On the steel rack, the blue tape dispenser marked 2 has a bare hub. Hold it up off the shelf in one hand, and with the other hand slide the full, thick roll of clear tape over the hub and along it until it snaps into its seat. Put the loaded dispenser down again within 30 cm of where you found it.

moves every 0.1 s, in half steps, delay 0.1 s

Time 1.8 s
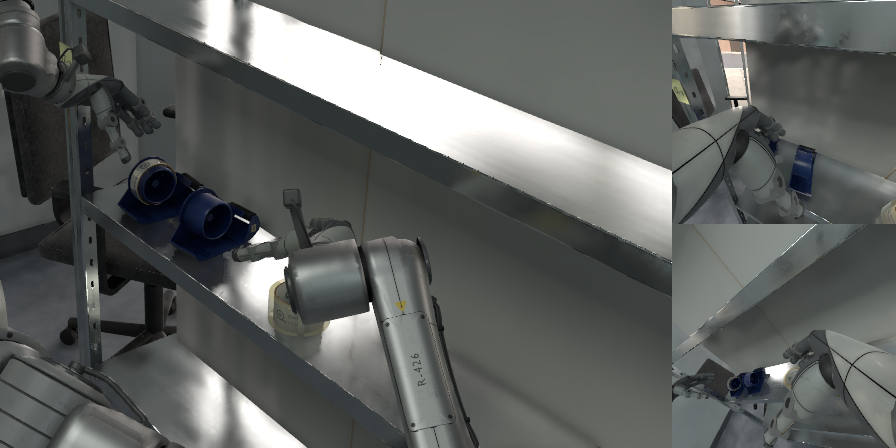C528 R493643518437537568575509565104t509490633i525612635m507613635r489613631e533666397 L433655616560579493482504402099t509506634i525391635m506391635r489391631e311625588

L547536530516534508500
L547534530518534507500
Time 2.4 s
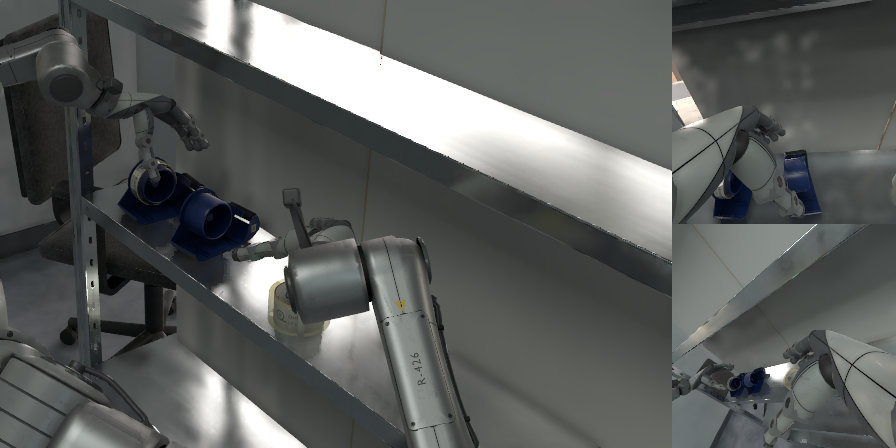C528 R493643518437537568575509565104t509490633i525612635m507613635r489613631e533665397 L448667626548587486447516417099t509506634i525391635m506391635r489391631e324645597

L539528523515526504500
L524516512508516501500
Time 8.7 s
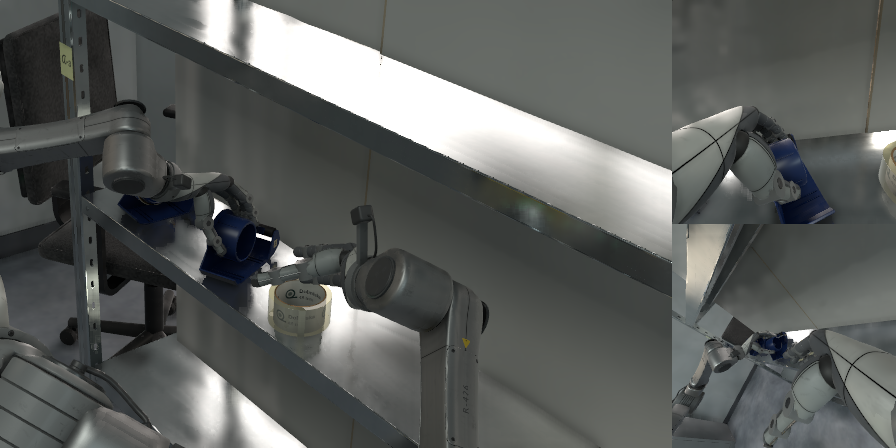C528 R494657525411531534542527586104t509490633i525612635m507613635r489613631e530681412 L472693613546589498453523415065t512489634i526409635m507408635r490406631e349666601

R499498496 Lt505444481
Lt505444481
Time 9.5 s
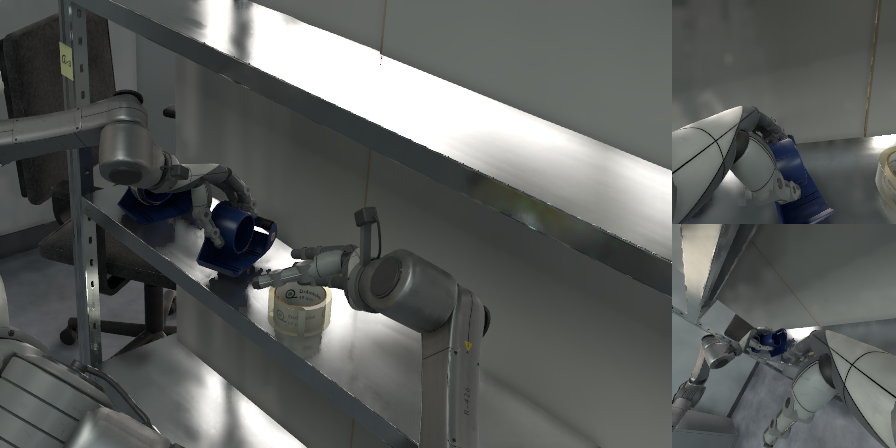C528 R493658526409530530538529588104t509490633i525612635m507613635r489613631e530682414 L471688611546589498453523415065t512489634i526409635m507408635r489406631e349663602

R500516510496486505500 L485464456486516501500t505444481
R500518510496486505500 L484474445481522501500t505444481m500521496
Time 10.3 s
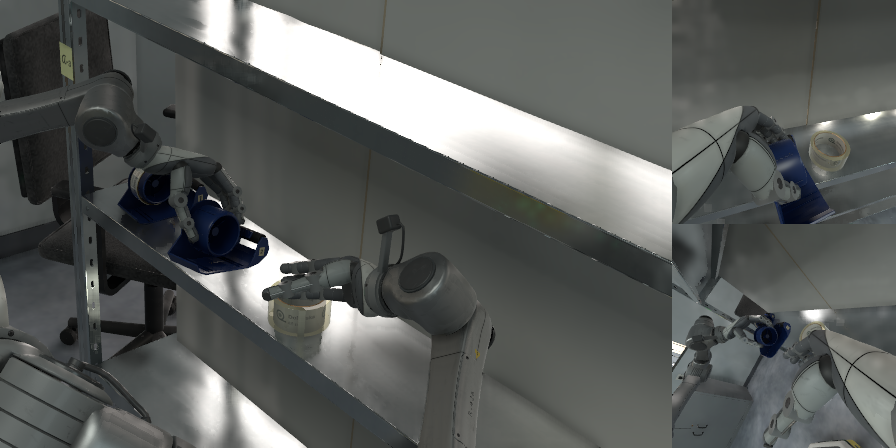C528 R493666530403523508517537591104t509490633i525612635m507613635r489613631e528686426 L465677588538584461427500431065t512490634i526409635m507408635r489406631e344659602

R497518510496484505500 L492486429473530500500t505444481
R498518511496484505500 L494488428473532500500t505444481
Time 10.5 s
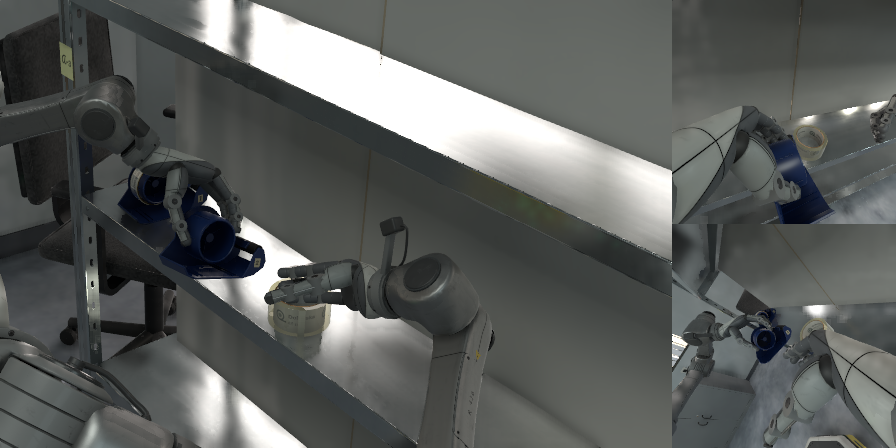C528 R493668531402521503511538592104t509490633i525612635m507613635r489613631e528687429 L464676580532580450421494439065t512490634i526409635m507408635r489406631e345661602

R498520511495486506500 L494488428474532502500t505444481
R498520511495486506500 L497488425474532502500t505444481
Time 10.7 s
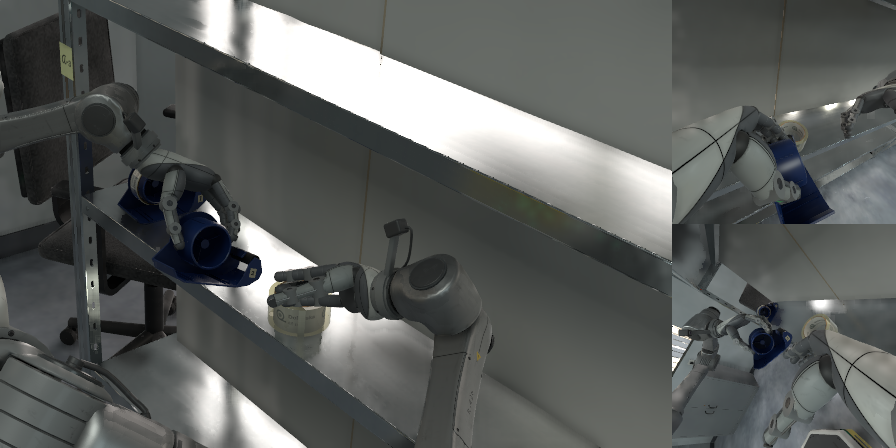C528 R493670532402519497505540592104t509490633i525612635m507613635r489613631e527687432 L463674572526575439415489449065t512490634i526409635m507408635r489406631e347664601

R497518510496484505500 L497488425474532502500t505444481
R497520510496484505500 L499488424474530502500t505444482
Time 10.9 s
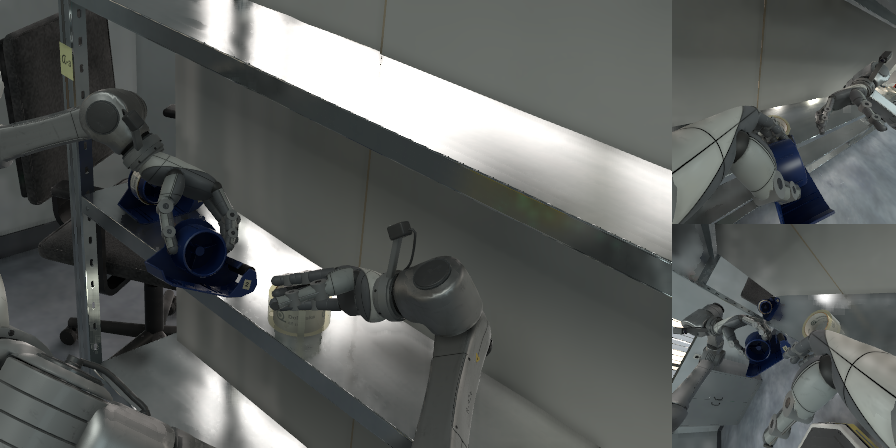C528 R493672533402517492499542591104t509490633i525612635m507613635r489613631e526687436 L462673565518569430410484460065t512490634i526409635m507408635r489406631e350667601

R495520511496486505500 L499488424474530502500t505444482
R495518511496486505500 L499488424474530502500t505444481
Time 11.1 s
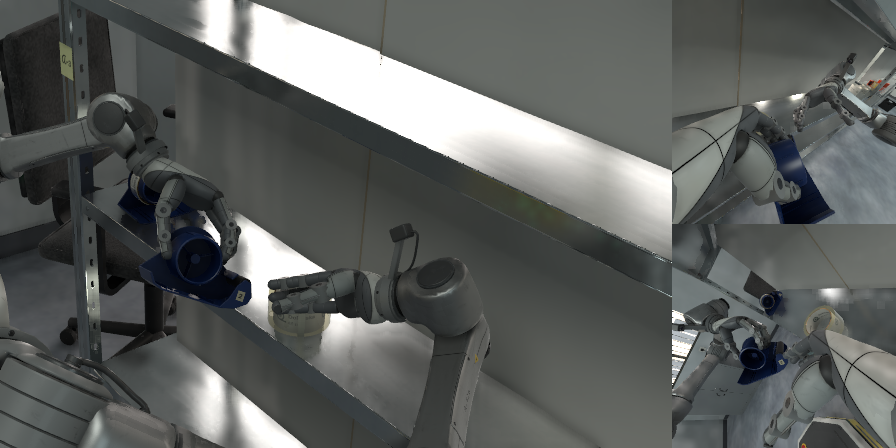C528 R493674534402515485493543590104t509490633i525612635m507613635r489613631e525687440 L462672557510563423406481472065t512490634i526409635m507408635r489406631e354671600

R495518511496484505500 L500488423474532502500t505444481
R498516507495488504500 L501488437478526501500t505444481
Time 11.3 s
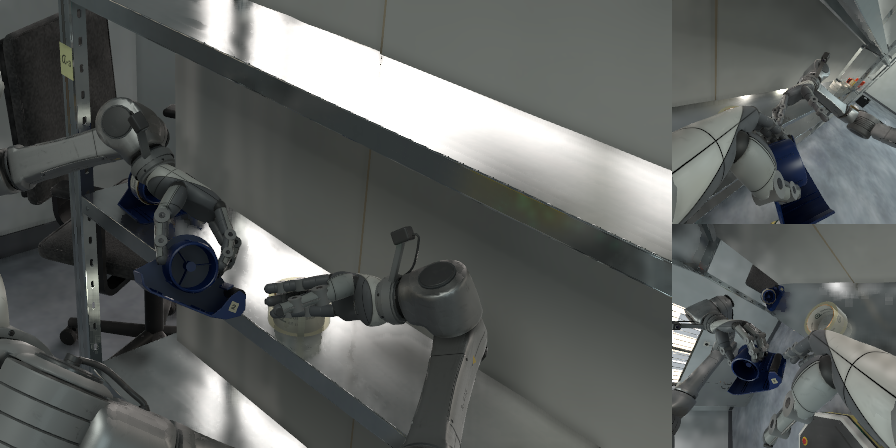C528 R492676535403512480488544589104t509490633i525612635m507613635r489613631e524688443 L461670549501555417404478484065t512490634i526409635m507408635r489406631e359675599

R498510504497492502500 L500492460486516501500t505444482
L500496480493508500500t505444482
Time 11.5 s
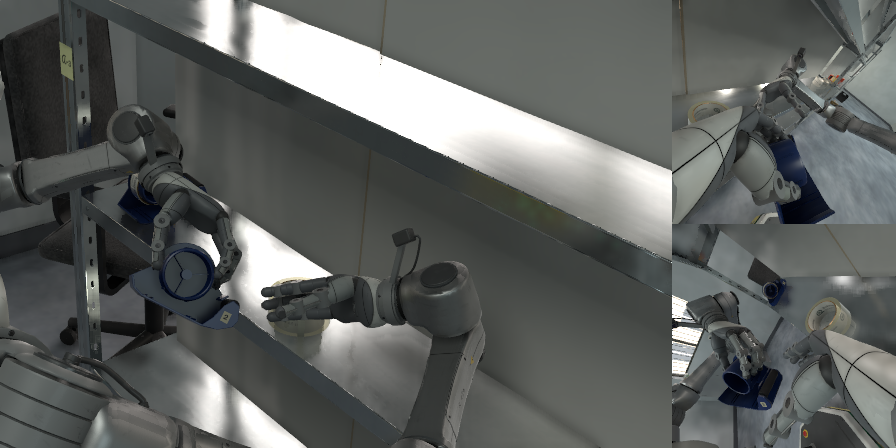C528 R492678536404510475482545587104t509490633i525612635m507613635r489613631e524687446 L461669542492548413403477496065t512490634i526409635m507408635r489406631e365679598

L498498491t505444482
Lt505444481
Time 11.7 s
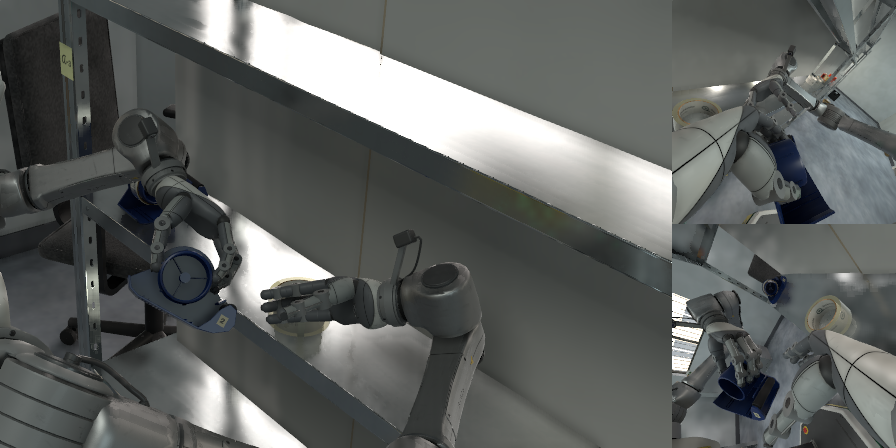C528 R492678537404509474481546587104t509490633i525612635m507613635r489613631e523687448 L461669539489546412403476500065t512490634i526409635m507408635r489406631e366680597

R499498498 L499498498t505444481
Lt505444482
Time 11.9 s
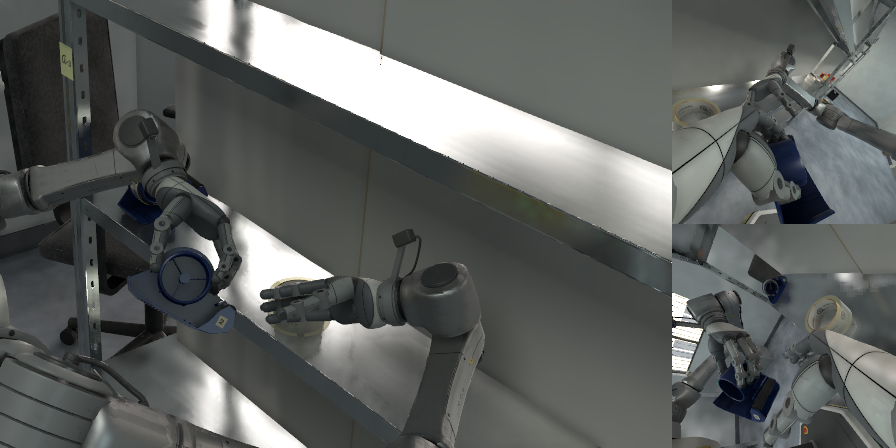C528 R492678537404510474481546587104t509490633i525612635m507613635r489613631e523687447 L461669539489545412403476500065t512490634i526409635m507408635r489406631e367681597

R484502495503500500500t500503501i500497501m500497500r500497500 Lt505444482
R456506490506500501500t501505501i500495501m500495500r500495500 Lt505444482
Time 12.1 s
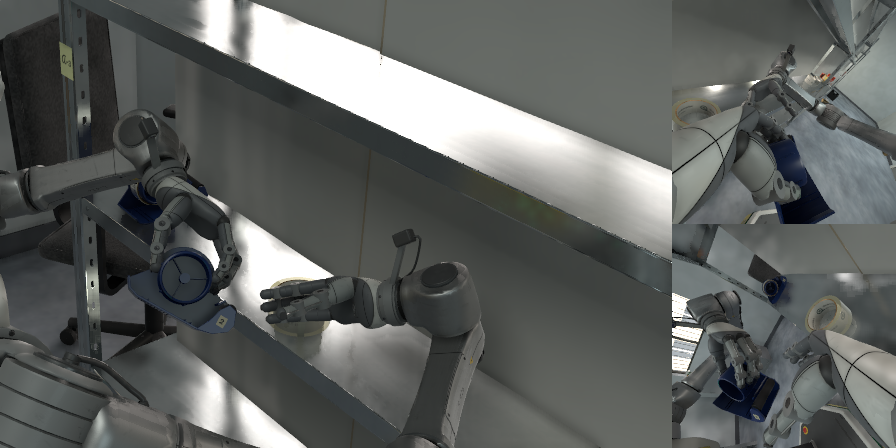C528 R492678537404510474481546587104t509490633i525612635m507613635r489613631e523687447 L461669539489545412403476500065t512490634i526409635m507408635r489406631e367681597

R437508485507500502500m500495500r500495500 Lt505444481
R437506485507500502500t501504500i500497500m500495500r500495500 Lt505444481
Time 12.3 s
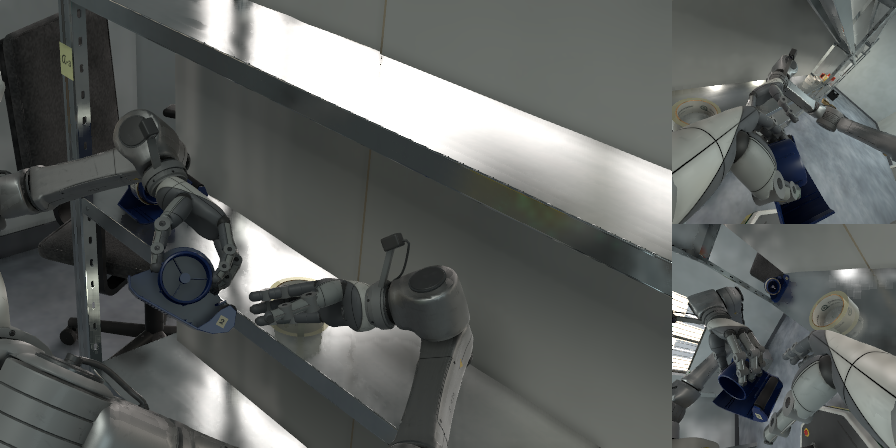C528 R487679536404510474481543588098t509494634i525608636m506609635r489609631e522690446 L461669539489545412403476500065t512490634i526409635m507408635r489406631e367681597

R445506486504500502500t501503499i500497499m500495500r500495500 Lt505444482
R452506485t501503500m500495500r500495500 Lt505444482
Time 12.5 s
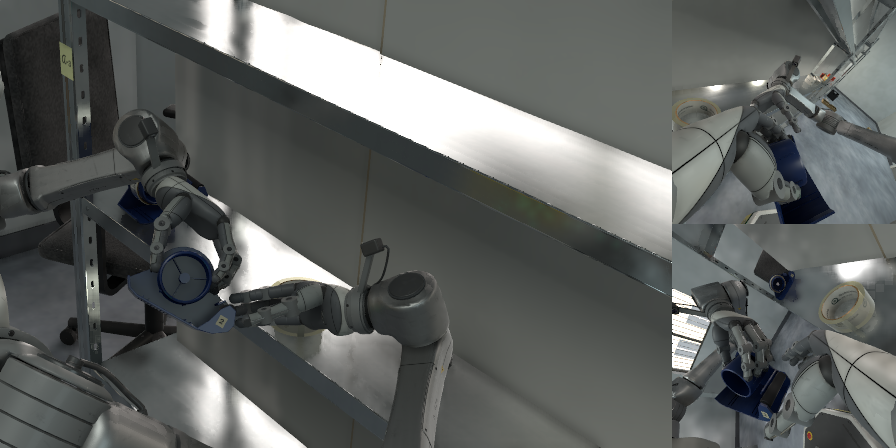C528 R479680534404510474480541589092t510497634i525606636m506605635r489606631e520695443 L461669539489545412403476500065t512490634i526409635m507408635r489406631e366681597

R463502487t501504500i500497500m500495500r500495500 Lt505444482
R478500491t501505500i500495500m500495500r500495500 Lt505444481
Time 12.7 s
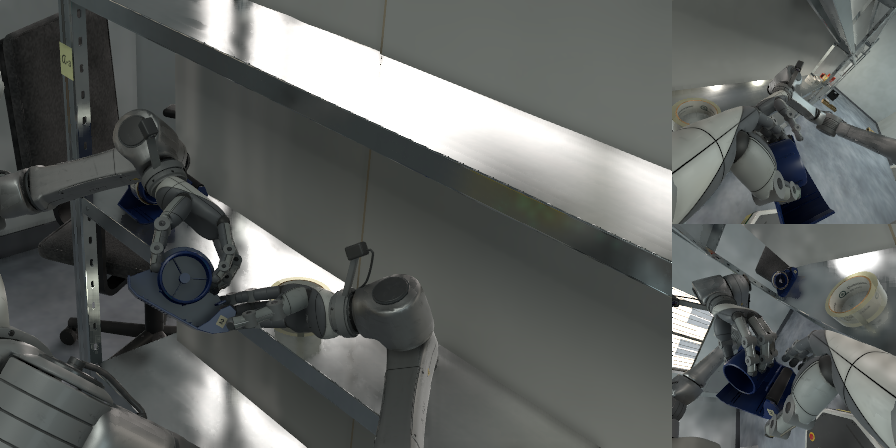C528 R476681533404509474480541589089t510498634i525604635m506603635r489603631e519696443 L461669539489545412403476500065t512490634i526409635m507408635r489406631e366681597

R489500495i500495500m500495500r500495500 Lt505444481
Rt501504500i500496500m500495500r500495500 Lt505444481
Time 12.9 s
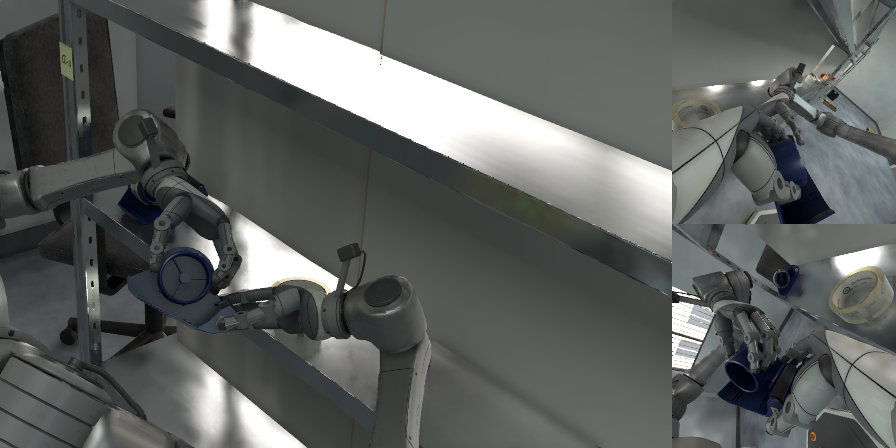C528 R474681532404509474480541589083t511502634i525601636m506600635r489600631e519697442 L461669539489545412403476500065t512490634i526409635m507408635r489406631e367681597

Rt501505500i500495500m500495500r500495500 Lt505444482
Rt501505500i500495500m500495500r500495500 Lt505444482
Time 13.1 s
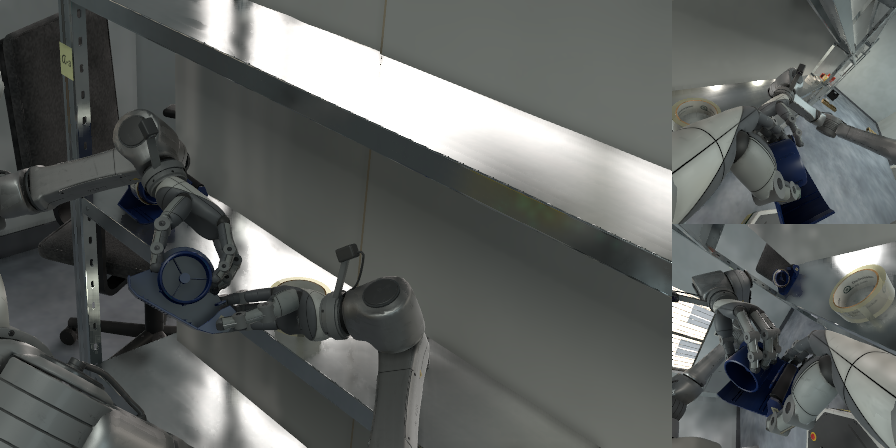C528 R474681532404509474480541589078t511503634i525599635m506597635r489597631e519697442 L461669539489545412403476500065t512490634i526409635m507408635r489406631e367681597

Rt501505500m500495500r500495500 Lt505444481
Rt501505500i500495500m500495500r500495500 Lt505444481
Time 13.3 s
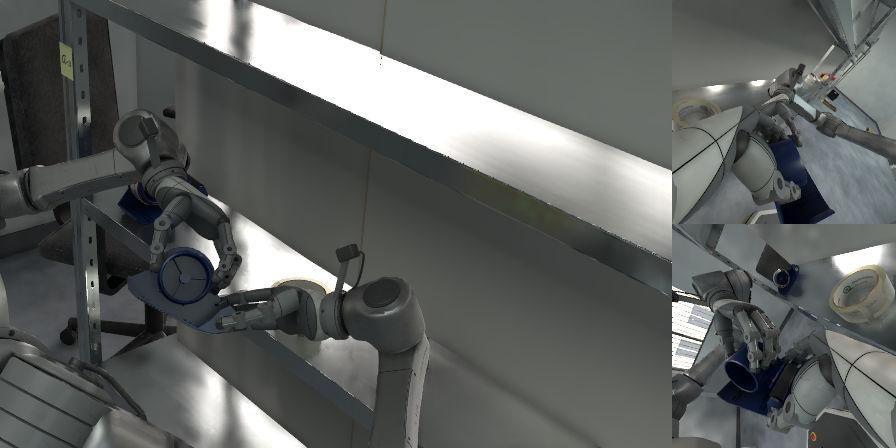C528 R474681532404509474480541589071t511507634i525595635m506594635r489594631e519697442 L461669539489545412403476500065t512490634i526409635m507408635r489406631e367681597

Rt500501500i500495500m500495500r500495500 Lt505444481
Ri500495500m500495500r500495500 Lt505444482
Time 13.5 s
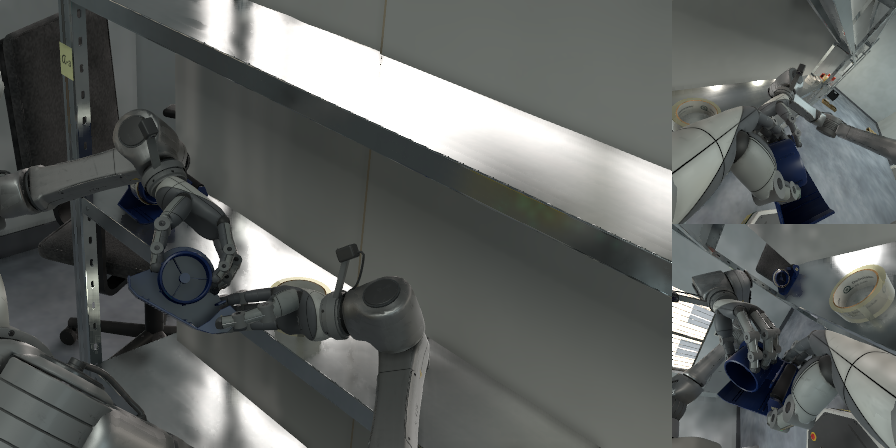C528 R474681532404509474480541589068t512508634i525593635m506591635r489591631e519697442 L461669539489546412403476500065t512490634i526409635m507408635r489406631e367681597

Rt500508500i500497500m500498500 Lt505444482
Rt502531496i499485499m500493499 Lt505444481
Rt505551487i499474496m500487497 Lt505444481
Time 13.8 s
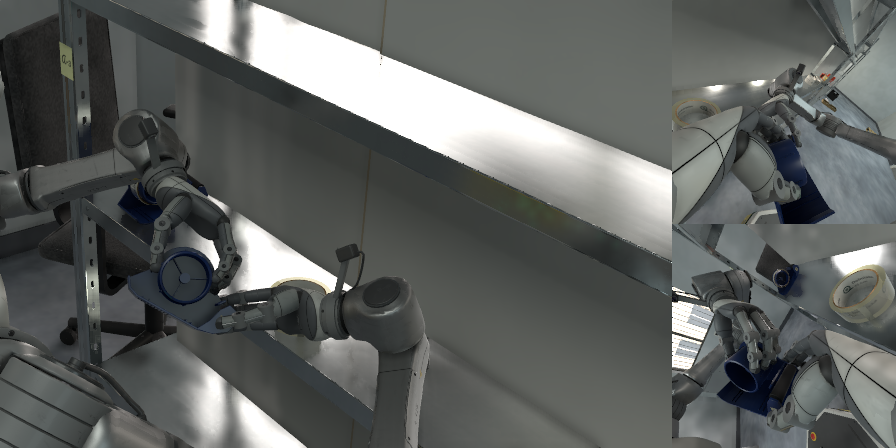C528 R474681532404509474480541589066t512508634i525592635m506589635r489587631e519697442 L461669539489546412403476500065t512490634i526409635m507408635r490406631e367681597

Rt506557482i498468494m500484496r500491499 Lt505444481
Rt506555482m500483496 Lt505444481
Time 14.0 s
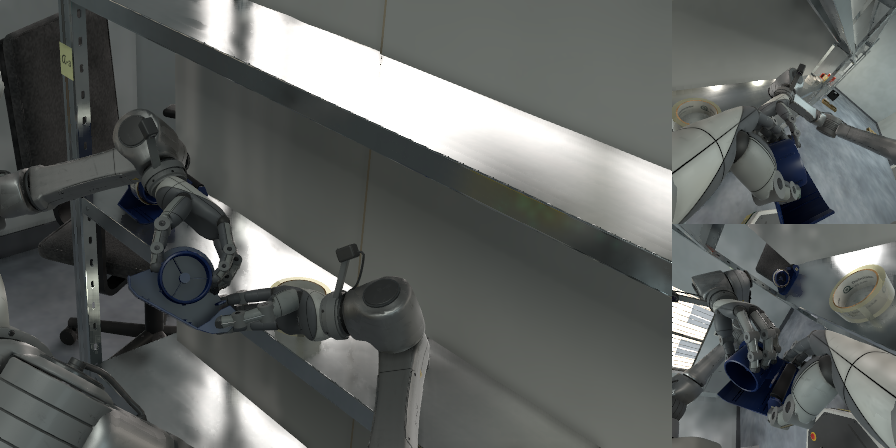C528 R474681532404509474480541589063t512511634i525592635m507590635r489588631e519697442 L461669539489546412403476500065t512490634i526409635m507408635r490407631e366681597

Rt506556480i498465492m499480495 Lt501467494i498520498m500511498r499504500
Rt506557480 Lt500497500i500502500m500501500r500501500
Rt506556480 Lt500501500i500499500m500499500r500499500
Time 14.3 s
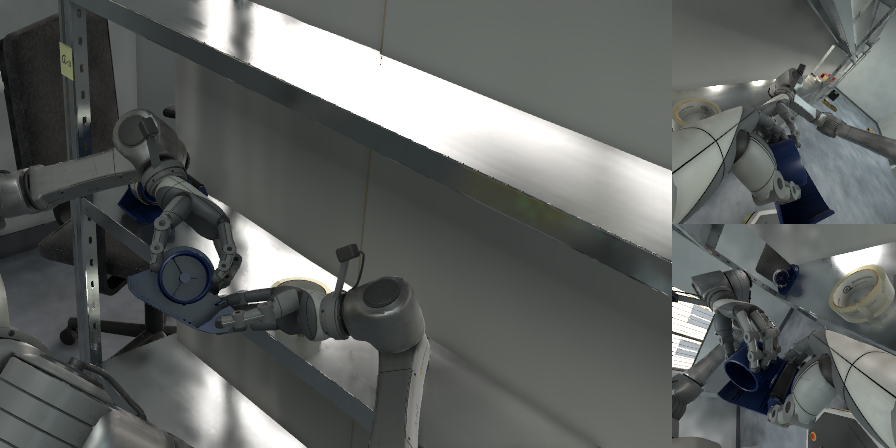C528 R474681532404509474480541589063t512512634i525592635m507590635r489587631e519697442 L461669539489546412403476500065t512490634i526409635m507408635r489406631e366680597

Rt506557480i498465493
Rt506557480r500491499 Lt500499500i500499500m500499500r500499500
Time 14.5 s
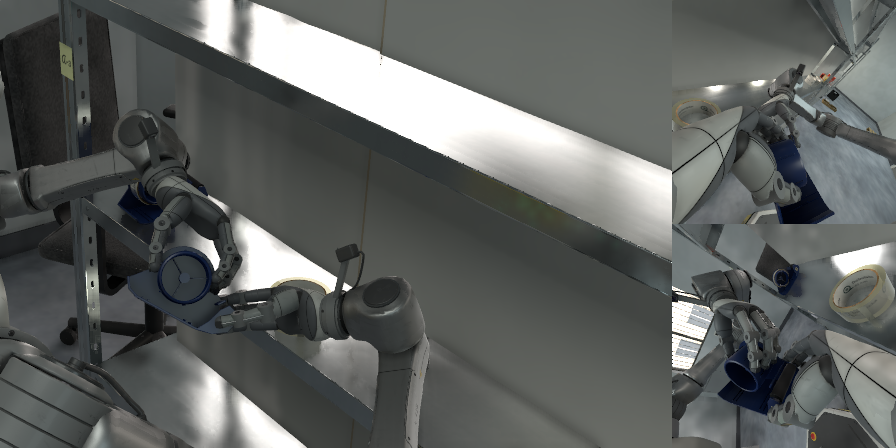C528 R474681532404509474480541589063t512511634i525591635m506589635r489587631e519697442 L461669539489546412403476500069t512493634i526408635m507407635r490406631e367681597

Rt506557480 Lt500499500i500499500m500499500r500499500
Rt506557480 Lt500503499i500496500m500495500r500495500
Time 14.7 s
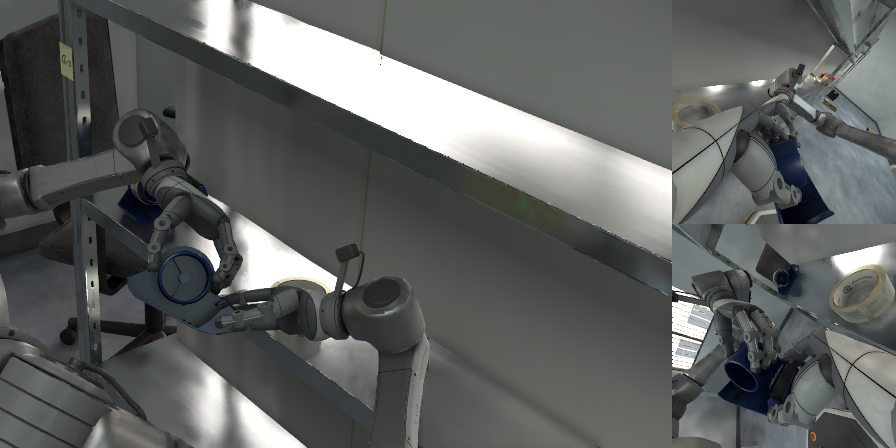C528 R474681532404509474480541589063t512511634i525591635m506589635r489587631e519697442 L461669539489546412403476500070t511493634i526407635m507406635r490405631e367681597

Rt506557480 Lt499506499i500492500m500492500r499490500
Rt506557480 Lt499508500i499490500m500490500r499488500
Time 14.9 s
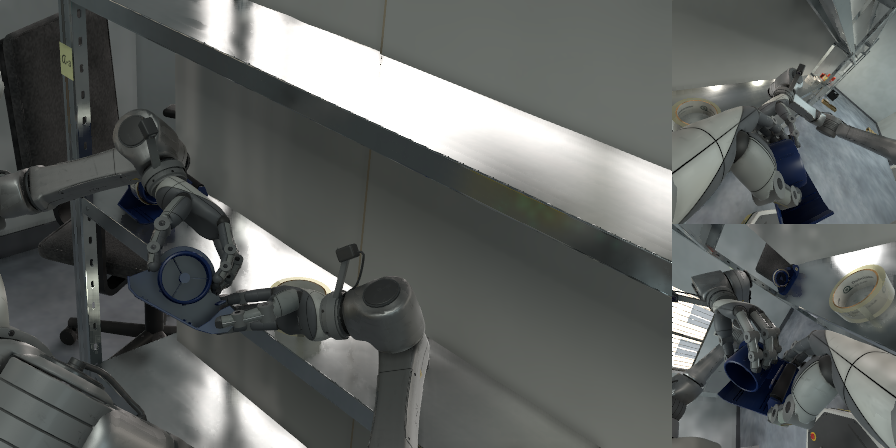C528 R474681532404509474480541589063t512511634i525591635m506589635r489587631e519697442 L461669539489545412403476500074t511494633i526405635m507404635r490402631e367681597

Rt506557480 Lt499507500i499490500m500490500r499489500
Rt506557480 Lt499507501i499490500m500490500r500491500
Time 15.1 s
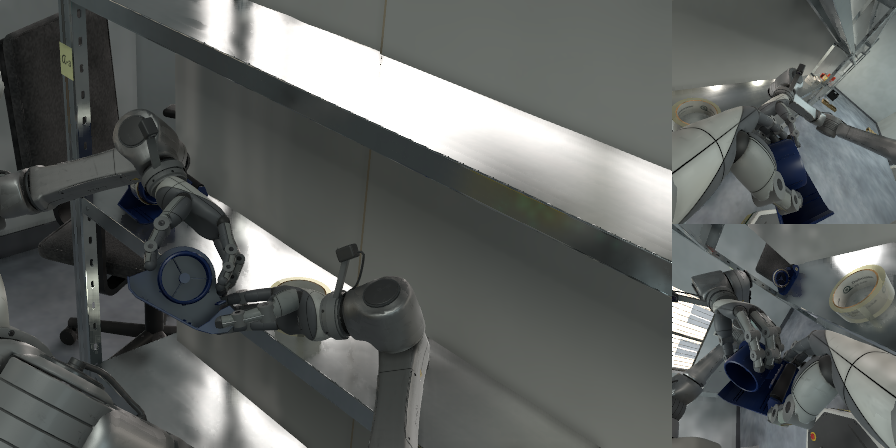C528 R474681532404509474480541589063t512511634i525591635m506589635r489587631e519697442 L461669539489545412403476500086t510499633i525398636m507397635r489394631e367681597

Rt506557480 Lt499507500i500491499m500492500
Rt506557480 Lt499508500
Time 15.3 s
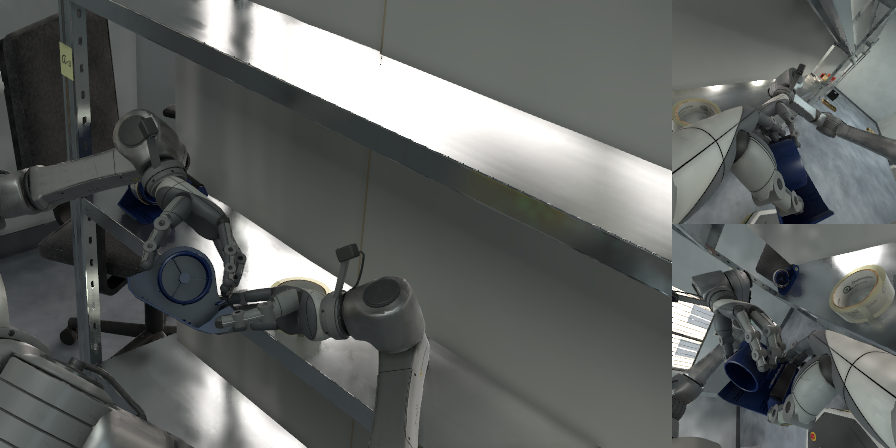C528 R474681532404509474480541589063t512511634i525591635m506589635r489587631e519697442 L461669539489545412403476500097t510504634i525390636m507391636r489388632e367681597

Rt506557480
Rt506557480
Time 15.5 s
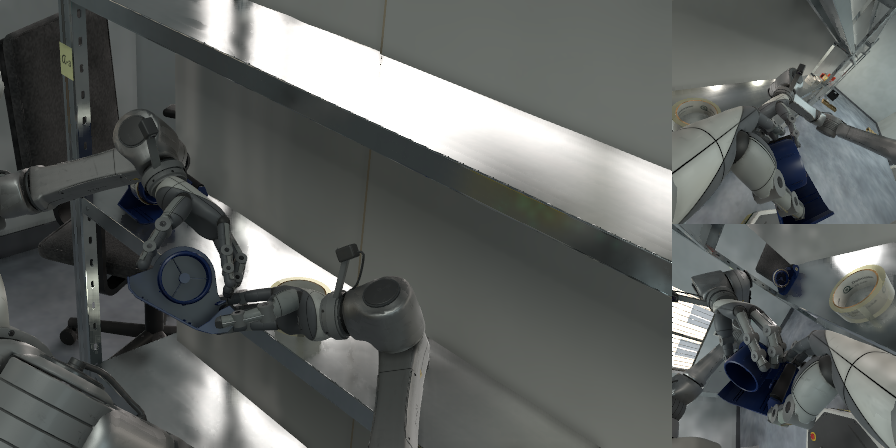C528 R474681532404509474480541589063t512511634i525591635m506589635r489587631e519697442 L461669539489545412403476500103t509509633i525390636m507388636r489387631e367681597

Rt506557480 Li500497499
Rt506557480m500481496 L500492510
Rt506557480 L504478536
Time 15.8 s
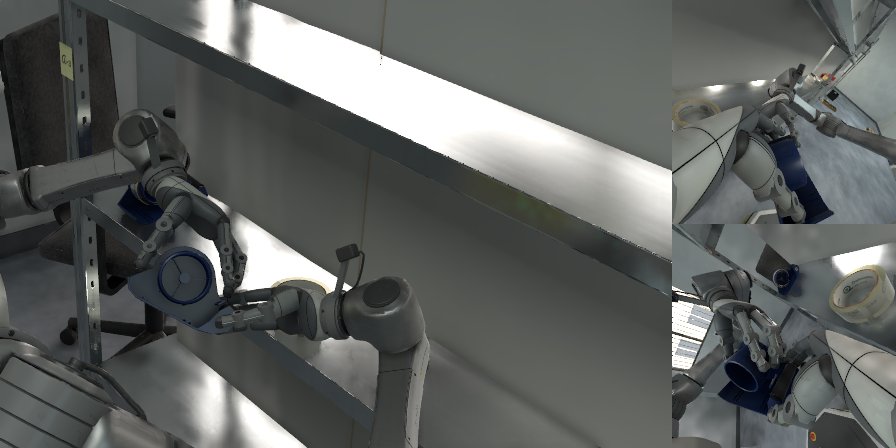C528 R474681532404509474480541589063t512511634i525591635m506589635r489587631e519697442 L461669539489545412403476500104t509510633i525391636m507388636r489387631e367681597

R505498496t506557480 L509472556503498500500
R512498493496502498500t506557480i497466493 L514478559504496499500
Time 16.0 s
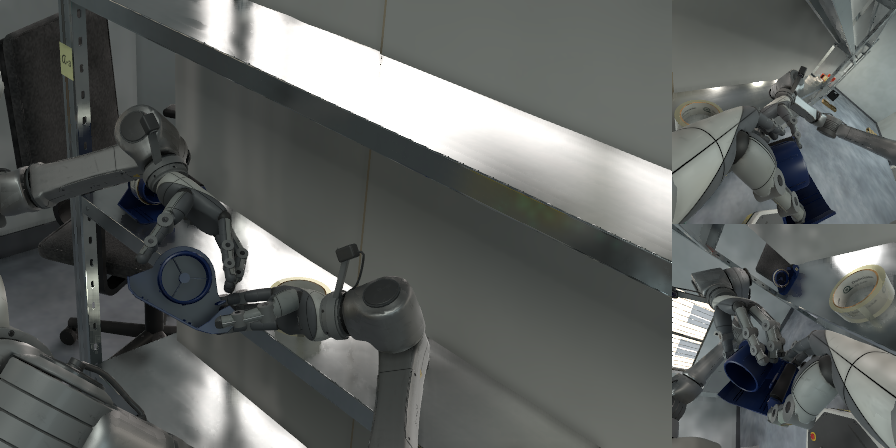C528 R474681532404509474480541589063t512511634i526591635m507589635r489587631e519697442 L462667543489545412403476500104t509510633i525390636m507388636r489387631e367679598

R526498488491506494500t506557480 L522490553510494497500
R543498484487510489500t506557480 L530506548519490496500
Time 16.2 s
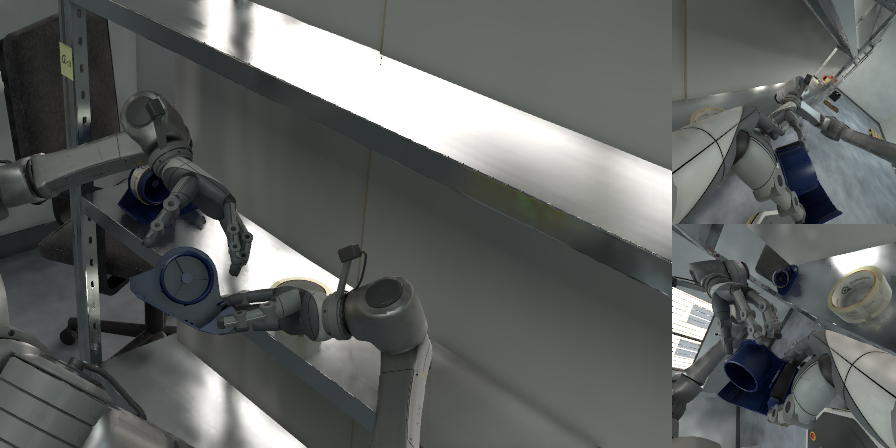C528 R475681532404510475482543588063t512511634i525591635m507589635r489587631e520695440 L464664551491547412403477498104t509510633i525390636m507388636r489387631e368676599

R557500480483512487500t506557480 L538520542527486493500
R567500476481514487500t506557480 L543530538528482492500
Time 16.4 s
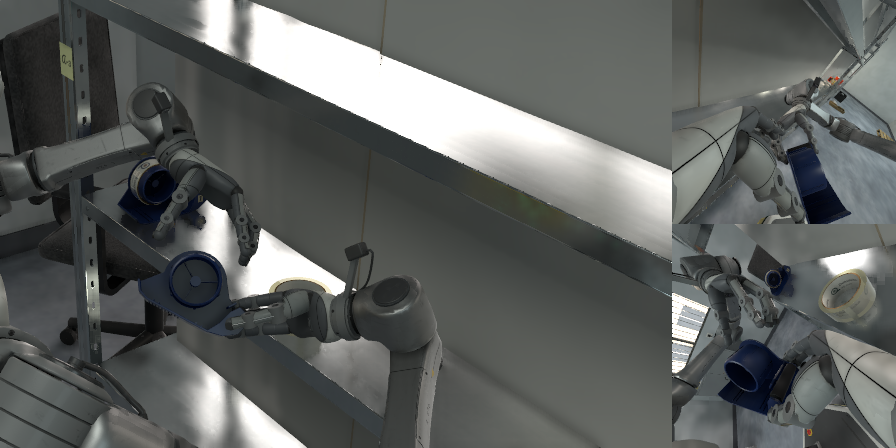C528 R479681531403512477485547587063t512511634i525591635m507589635r489587631e522694439 L466665555493552415403478494104t509510633i525390636m507388636r489387631e368674600

R571500475478514487500t506557480 L546536536531480492500
R571500475477514485500t506557480 L546536536533480491500
